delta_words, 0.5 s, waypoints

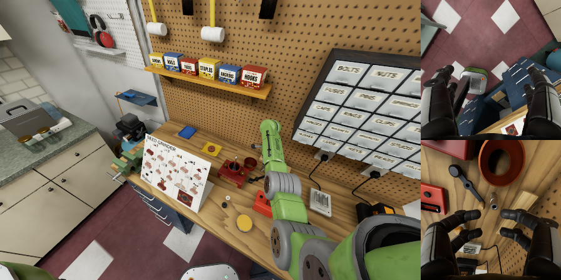R 337 689 518, 19 98 -6, 22 2 98, 29, tips 18 -23 131, 18 23 130, -18 23 131, -18 -23 130. L -678 547 -3, 0 100 0, -25 0 97, 126, tips 18 74 147, 18 -74 147, -18 -74 147, -18 74 147. Base. Head -6 44. Camera 804, 0 70 71, 100 0 0

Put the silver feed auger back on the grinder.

R right 20 down 58 away 4 tipaway 1 ccw 2 tipright 1 open 1t500500500i500500500m500500500r500500501 L right 0 tipaway 0 B500500500
